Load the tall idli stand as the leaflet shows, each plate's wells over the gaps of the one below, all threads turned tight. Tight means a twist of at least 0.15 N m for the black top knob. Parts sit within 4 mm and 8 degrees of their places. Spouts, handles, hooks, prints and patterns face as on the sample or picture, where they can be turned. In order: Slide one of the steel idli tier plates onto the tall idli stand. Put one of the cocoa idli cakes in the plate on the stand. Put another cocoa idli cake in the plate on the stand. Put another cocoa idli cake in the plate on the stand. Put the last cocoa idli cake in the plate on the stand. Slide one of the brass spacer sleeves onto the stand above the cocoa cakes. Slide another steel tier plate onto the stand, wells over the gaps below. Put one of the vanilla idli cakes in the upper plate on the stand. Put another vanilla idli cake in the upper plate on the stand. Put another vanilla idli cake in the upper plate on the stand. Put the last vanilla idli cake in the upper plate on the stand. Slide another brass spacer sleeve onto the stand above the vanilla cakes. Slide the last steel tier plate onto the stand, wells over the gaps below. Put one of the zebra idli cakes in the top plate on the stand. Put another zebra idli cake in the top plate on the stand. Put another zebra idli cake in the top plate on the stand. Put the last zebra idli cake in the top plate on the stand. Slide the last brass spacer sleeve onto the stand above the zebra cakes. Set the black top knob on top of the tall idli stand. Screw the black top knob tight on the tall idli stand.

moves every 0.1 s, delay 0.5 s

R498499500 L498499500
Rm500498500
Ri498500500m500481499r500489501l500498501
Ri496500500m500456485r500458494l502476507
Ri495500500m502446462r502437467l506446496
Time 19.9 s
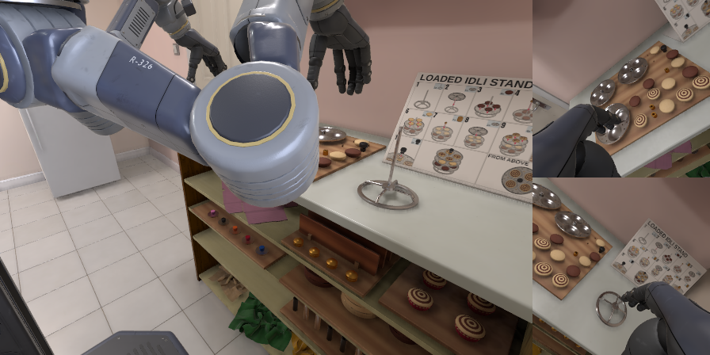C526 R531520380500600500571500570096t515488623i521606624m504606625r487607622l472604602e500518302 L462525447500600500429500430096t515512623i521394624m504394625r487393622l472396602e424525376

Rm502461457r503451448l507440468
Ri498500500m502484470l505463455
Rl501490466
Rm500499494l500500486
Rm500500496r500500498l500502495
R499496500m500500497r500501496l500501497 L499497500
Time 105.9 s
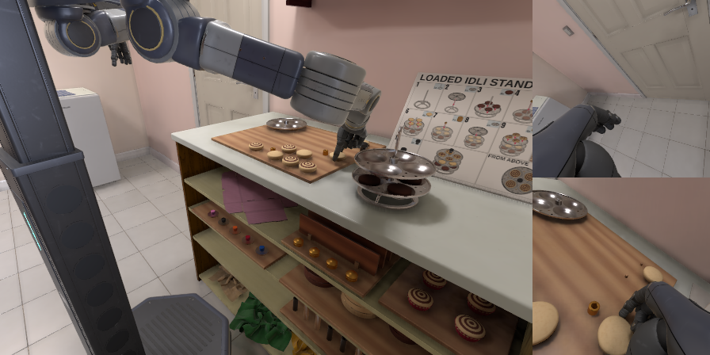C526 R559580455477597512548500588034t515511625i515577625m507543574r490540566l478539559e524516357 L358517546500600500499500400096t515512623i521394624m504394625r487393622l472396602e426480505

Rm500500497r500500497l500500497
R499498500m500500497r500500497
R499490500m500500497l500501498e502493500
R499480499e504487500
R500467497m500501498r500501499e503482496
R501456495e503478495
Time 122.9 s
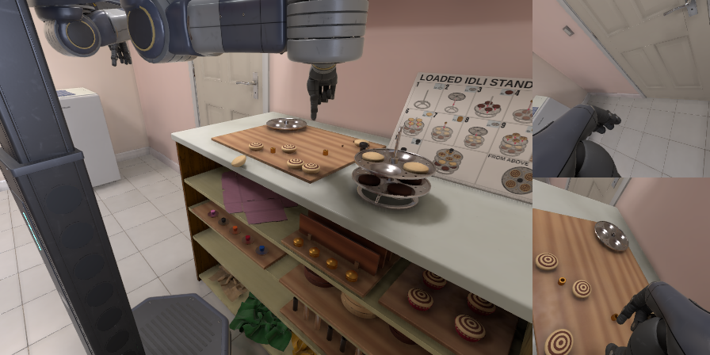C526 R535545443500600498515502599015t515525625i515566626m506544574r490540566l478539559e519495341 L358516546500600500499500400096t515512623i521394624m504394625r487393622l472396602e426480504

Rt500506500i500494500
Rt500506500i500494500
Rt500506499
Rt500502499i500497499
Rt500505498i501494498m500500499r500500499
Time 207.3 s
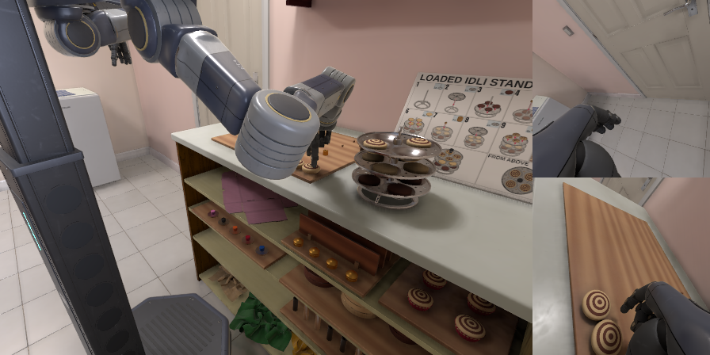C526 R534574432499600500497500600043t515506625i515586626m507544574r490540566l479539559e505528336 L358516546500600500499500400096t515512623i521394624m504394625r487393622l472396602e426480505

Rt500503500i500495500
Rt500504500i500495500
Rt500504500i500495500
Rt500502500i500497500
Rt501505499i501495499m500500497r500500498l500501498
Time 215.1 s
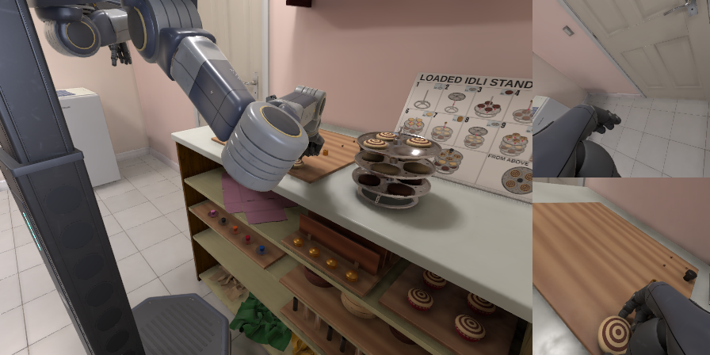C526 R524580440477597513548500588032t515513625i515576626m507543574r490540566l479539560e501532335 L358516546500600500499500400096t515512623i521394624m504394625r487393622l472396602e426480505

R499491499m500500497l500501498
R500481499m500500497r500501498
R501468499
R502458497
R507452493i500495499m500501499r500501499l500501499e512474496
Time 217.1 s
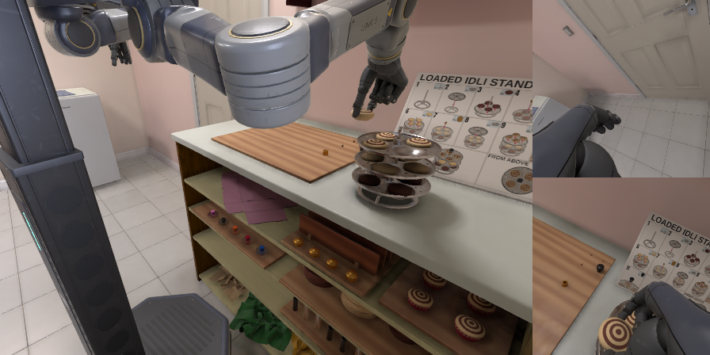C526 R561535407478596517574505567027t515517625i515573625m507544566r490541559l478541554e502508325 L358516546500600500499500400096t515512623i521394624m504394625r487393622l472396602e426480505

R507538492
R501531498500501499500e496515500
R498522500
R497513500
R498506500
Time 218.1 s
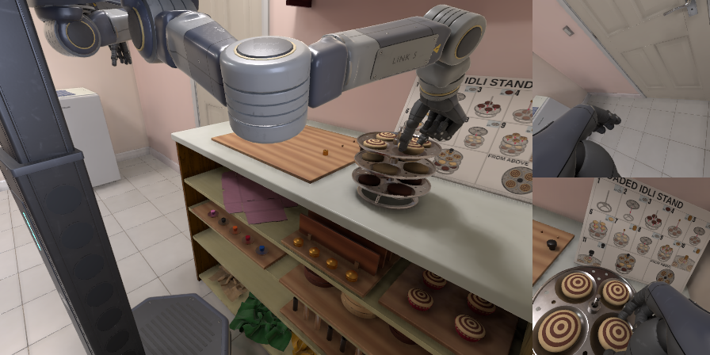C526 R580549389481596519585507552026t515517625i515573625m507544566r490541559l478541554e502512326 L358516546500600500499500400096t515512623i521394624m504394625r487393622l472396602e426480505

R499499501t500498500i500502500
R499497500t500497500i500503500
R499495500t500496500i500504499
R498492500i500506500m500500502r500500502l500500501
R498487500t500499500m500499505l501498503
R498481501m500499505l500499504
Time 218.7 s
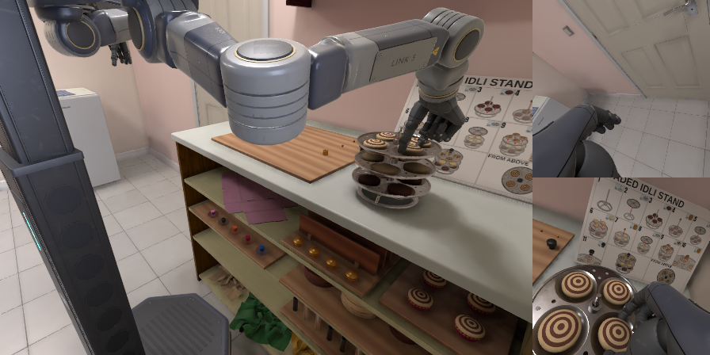C526 R580550389481596519585507552028t515516625i514574626m507544566r490541559l478541554e502512327 L358516546500600500499500400096t515512623i521394624m504394625r487393622l472396602e426480505

R496474507t500501500m500500505r500500502l500499504
R493470516501499501500l500500502e507483502
R488481529502498501500r500500502l500500501e509489505
R484496541503498501500i501499500r500500502l501500501e510498508
R482505547504498502500m500500501
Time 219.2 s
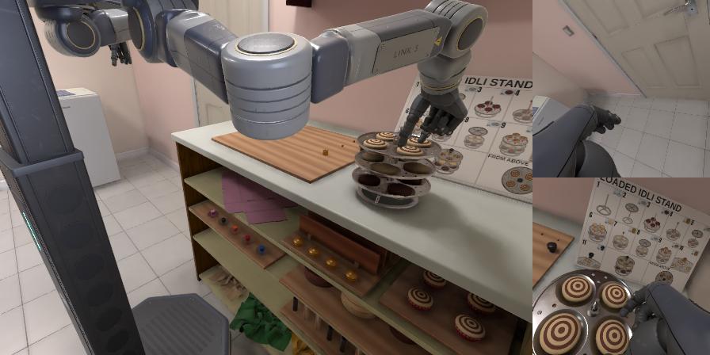C526 R580546389481596519585507552035t515512625i514580626m507544570r490541561l479540556e502511326 L358516546500600500499500400096t515512623i521394624m504394625r487393622l472396602e426480505

R482508547504498502500r500500502
R482509546504497501500r500499501
R482509545504497501500r500499501e513506515
R482509546504498501500e514505517
R482508546504498501500e515505519
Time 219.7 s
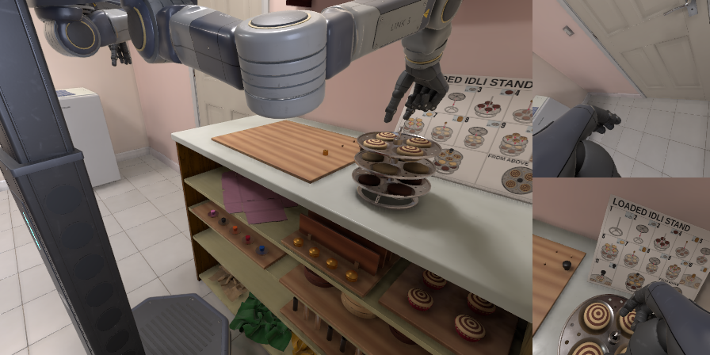C526 R575537404479595521584506554034t515513625i515580626m507544573r490541564l479539559e506506328 L358516546500600500499500400096t515512623i521394624m504394625r487393622l472396602e426480504

R482510546504498502500e515507521
R482513545504498502500e514510523
R483519542504497501500e512513524
R485524539505497501500e508517521
R487532533505497501500e504522520
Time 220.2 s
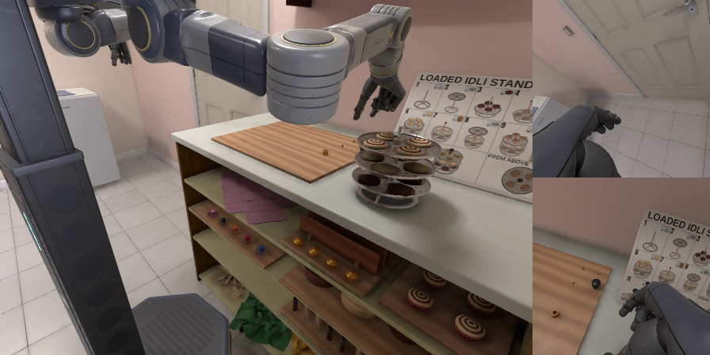C526 R566543431475593527581505559034t515513625i515580626m507544574r490540566l479539559e513510336 L358516546500600500499500400096t515512623i521394624m504394625r487393622l472396602e426480505

R489538526505498502500e500526518
R492540518504498502500e496526513
R496538510503498501500e493524509
R498529504503499500500e493519506
R498519500502499500500e495512503
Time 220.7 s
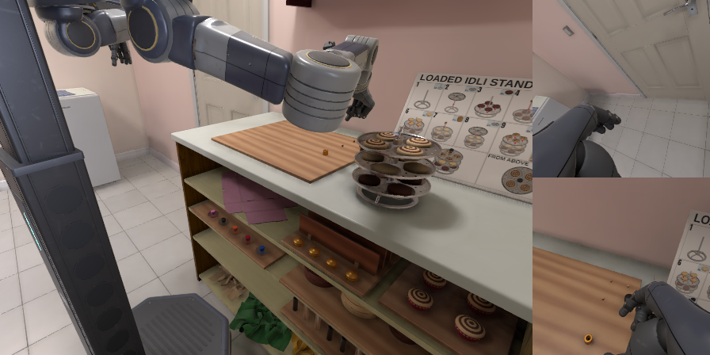C526 R557553455470590533577502563034t515513625i515580626m507544574r490540566l479539559e520516348 L358516546500600500499500400096t515512623i521394624m504394625r487393622l472396602e426480505

R499508499
hold
hold
R498502501t500504500i500495500
R496506502t500511500i500489500
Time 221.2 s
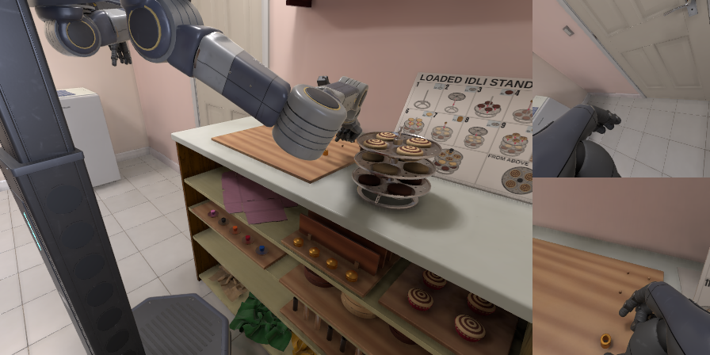C526 R555572462467587537575500566034t515513625i515580626m507544574r490540566l479539559e518528354 L358516546500600500499500400096t515512623i521394624m504394625r487393622l472396602e426480505

R495508503t500505499i500495499m500500499
R496507503t500502499i500497499m499500500
R496507503t500501500i500498500
R496507503t500506499i500493499m500500499r500500499l500500499
R496507503t500502500i500498500m500499500r499500500l500499500
R496506502t500502500i500498500
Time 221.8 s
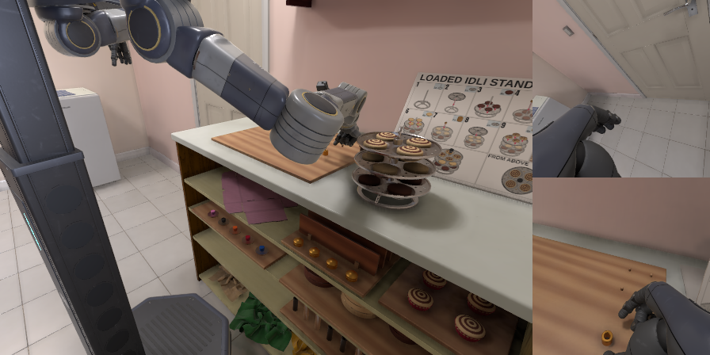C526 R554575463467587537575500566027t515517625i515575626m507544574r490540566l479539559e517531355 L358516546500600500499500400096t515512623i521394624m504394625r487393622l472396602e426480505

R497503501t500504500i500496500m500500498r500500498l500500499
Rt500501500i499500500m500501500r500500501l500501500
Ri499502500l500500501
Rm500500502
hold
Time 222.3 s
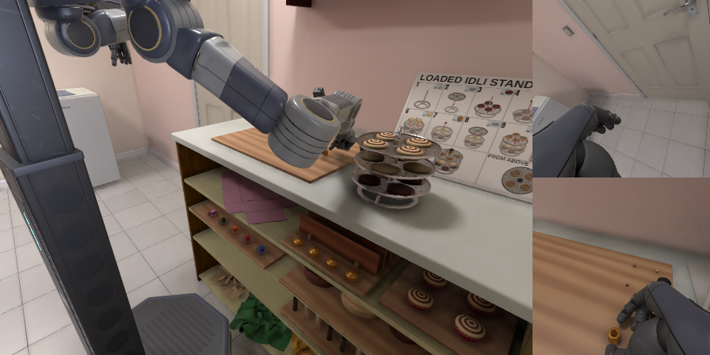C526 R552580465467586537575500566017t515523624i516568625m506544573r490540565l479539559e516533356 L358516546500600500499500400096t515512623i521394624m504394625r487393622l472396602e426480505

hold
R500500499
hold
hold
hold
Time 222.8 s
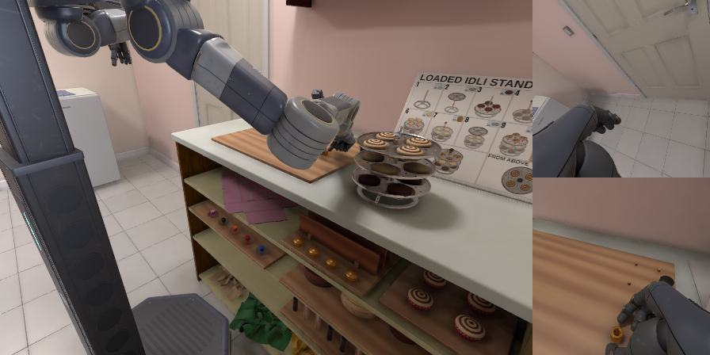C526 R552581465467586537575500566017t515524624i515569625m506543574r490540566l478539560e516534357 L358516546500600500499500400096t515512623i521394624m504394625r487393622l472396602e426480505

Rt500505500i500496500
R499500499
Ri500496500
Rt500504500i500495500
hold
Rt500503500i501495500
Rt500503500i501495500
Rt500504500i501495500
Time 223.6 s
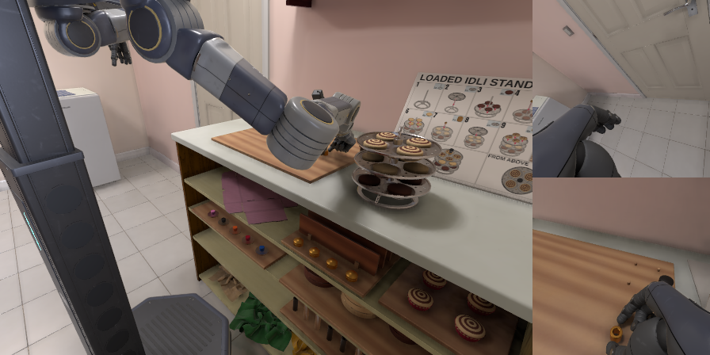C526 R552581465467586537575500566012t515527624i515567625m506543574r490540566l478539560e516534357 L358516546500600500499500400096t515512623i521394624m504394625r487393622l472396602e426480505

Rt500502499i500498499
R499498500t501506498i501494498m500500498r500500498l501501498
R499491500t501510497i501490496m500500497r500500497l501500497
R499481499t501511497i501490496m500500497r500500497l501500497
R500467497i501489497m500500497r500500497l501500497e508483495
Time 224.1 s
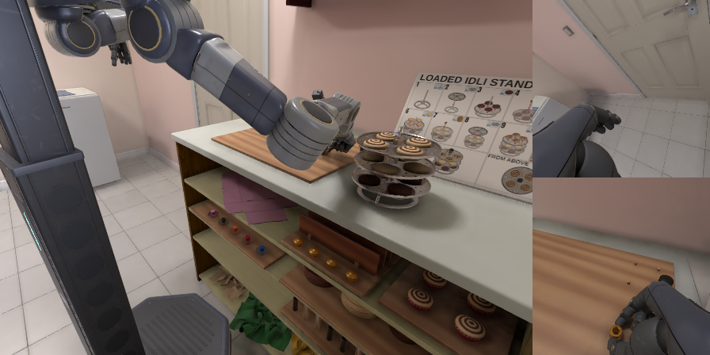C526 R552581465467586537575500566006t515531624i516561626m506543574r490540566l478539560e516534357 L358516546500600500499500400096t515512623i521394624m504394625r487393622l472396602e426480505

R502456493t501511497m500500497r500500497e510476492
R506453484500498500500m500500497r500500497l500500498
R511456474500496500500m500500497r500500497l500500498
R515463465500494500500
R518470458500492500500m500500497r500501497l500501498
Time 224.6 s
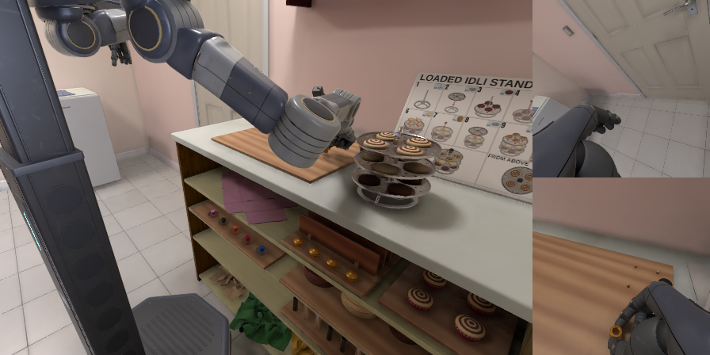C526 R552579465467587537575500566004t515532624i516559625m506544572r490540564l479539558e516532356 L358516546500600500499500400096t515512623i521394624m504394625r487393622l472396602e426480505

R520475455500492501500e495490486
R520478454500492501500m500500497l500501498e497488488
R520479454500492500500e498489491
R519479454500492500500m500501498r500501499l500501499e500489494
R519479454500492500500e503486497
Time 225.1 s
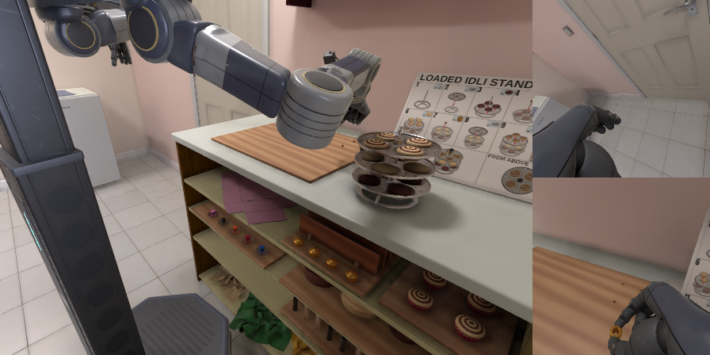C526 R557555454465587535571500570004t515532624i516559626m506544567r490540559l479539554e518522349 L358516546500600500499500400096t515512623i521394624m504394625r487393622l472396602e426480505

R520480454500492500500e505484500
R519483455500493500500t502511497r500502499e508483503
R518488458500493500500e508484505
R514495467500494500500
R509501478499496500500
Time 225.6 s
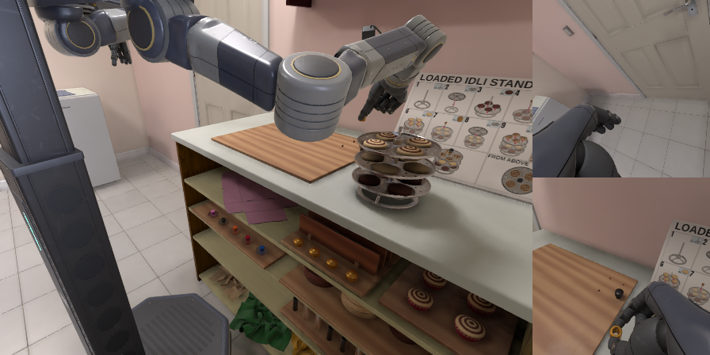C526 R567543431460587531561500579004t515532624i516559626m507544564r490541557l478541552e516516342 L358516546500600500499500400096t515512623i521394624m504394625r487393622l472396602e426480505

R504506488
R501507494
R499505498
hold
hold
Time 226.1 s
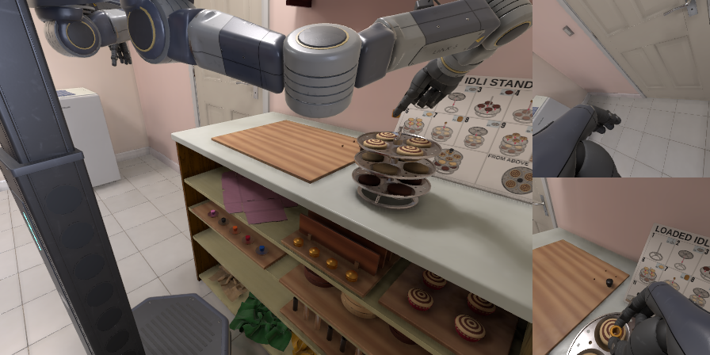C526 R578535405456586525549499587004t515533624i516559626m507545563r490543556l478541551e519508343 L358516546500600500499500400096t515512623i521394624m504394625r487393622l472396602e426480505

hold
hold
hold
hold
R498498500
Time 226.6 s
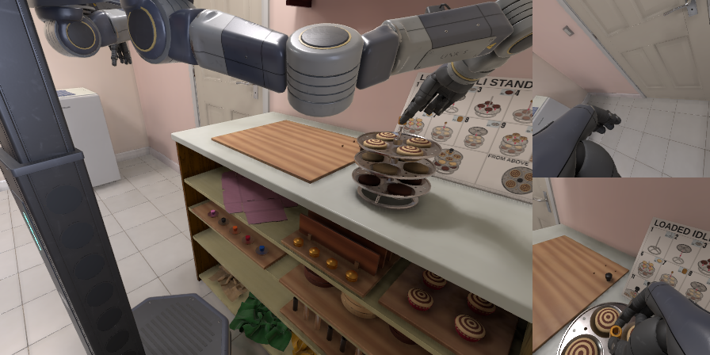C526 R580538401456586524548501588004t515533624i516559626m507545563r490543556l478541551e519509344 L358516546500600500499500400096t515512623i521394624m504394625r487393622l472396602e426480505

hold
R498499500
hold
hold
R498500500
R498502500
R498504499
R498505499
R498505500
R499504500
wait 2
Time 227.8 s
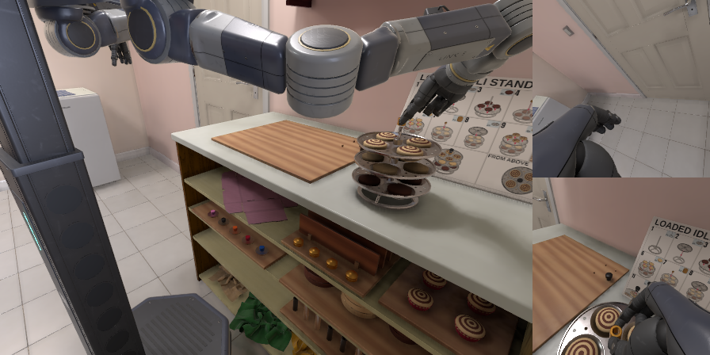C526 R579539402456586524548501588004t515533624i516559626m507545563r490543556l478541551e519509344 L358516546500600500499500400096t515512623i521394624m504394625r487393622l472396602e426480505

R498499500
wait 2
R498503500
R498508500
R499509499
R499507499
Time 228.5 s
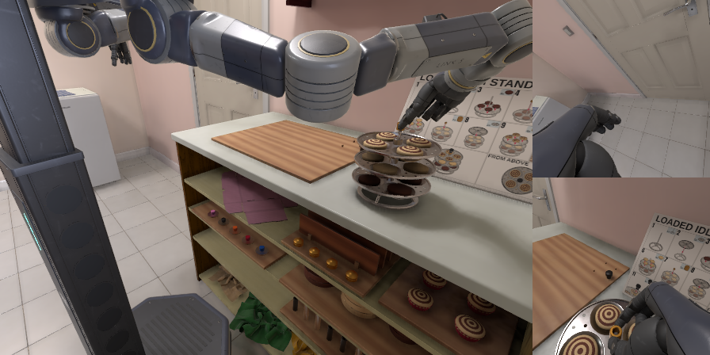C526 R579541402456586524548501588004t515533624i516559626m507545563r490543556l478541551e519511344 L358516546500600500499500400096t515512623i521394624m504394625r487393622l472396602e426480505

R498505500
R498504500
hold
hold
hold
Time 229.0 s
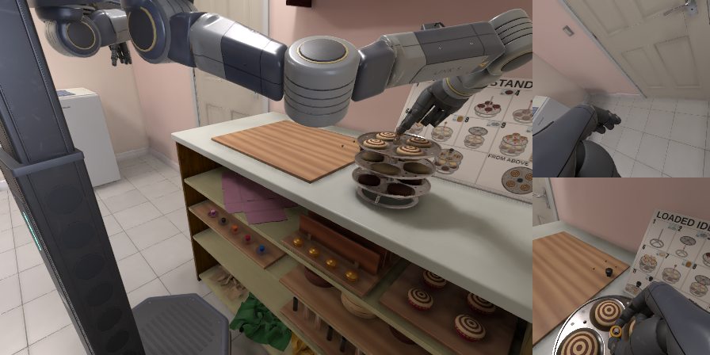C526 R579545401456586524548501588004t515533624i516559626m507545563r490543556l478541551e519512344 L358516546500600500499500400096t515512623i521394624m504394625r487393622l472396602e426480505

R499500500t501505498i501495498
Rt501500500i500499500
Rt500499500i500502500
Rt500498500i500503500
Rt500497500i500504500
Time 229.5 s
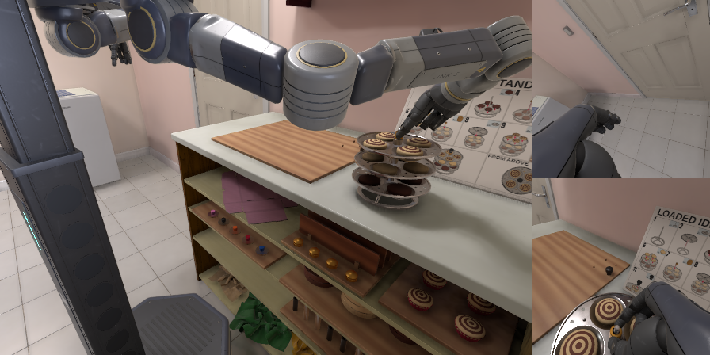C526 R579546402456586524548500588004t515533624i516559626m507545563r490543556l478541551e519513345 L358516546500600500499500400096t515512623i521394624m504394625r487393622l472396602e426480505

Rt499492500i499509500m500500502r500499502l500499501
Rt499485500i499516500m500501504r500497503l500499504
Rt500481500i500519500m500499504r500498506l500499503
Rt500487500m500498508r500499504l501499505
Rl501499504
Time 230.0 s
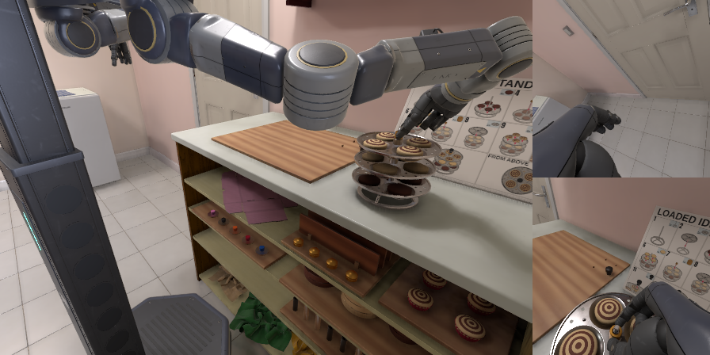C526 R579546402456586524548501588008t515530624i516562626m507545563r490543556l478541551e519513345 L358516546500600500499500400096t515512623i521394624m504394625r487393622l472396602e426480505

R501494498t500498500m500500505r500500502l501499504
R504487497l500500502e505488503
R508478495r500500502
R511473493r500500502l500500501
R513471493
